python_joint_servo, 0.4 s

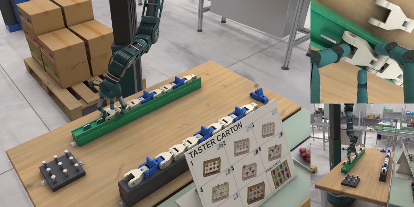R joints 104 27 70 -24 -62 -144, -92 -488 78, -4 -1 -100, 72 69 -4, 50, tips 0 -31 152, 28 16 152, -32 18 152. Torso joints 811. Base. Camera 262 -1548 921, -12 80 -59, 99 13 -4
arm.servo_j([1.823, 0.471, 1.228, -0.421, -1.087, -2.517])
arm.gripper.move(0.050)
arm.move_thumb(0.000, -0.031, 0.152)
arm.move_index(0.028, 0.016, 0.152)
arm.move_middle(-0.032, 0.018, 0.152)
torso.move(0.811)
base.move(0.000, 0.000, 0.000)

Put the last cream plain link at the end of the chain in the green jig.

arm.servo_j([1.786, 0.452, 1.396, -0.415, -1.241, -2.559])
arm.gripper.move(0.048)
arm.move_index(0.027, 0.016, 0.152)
arm.move_middle(-0.028, 0.016, 0.152)
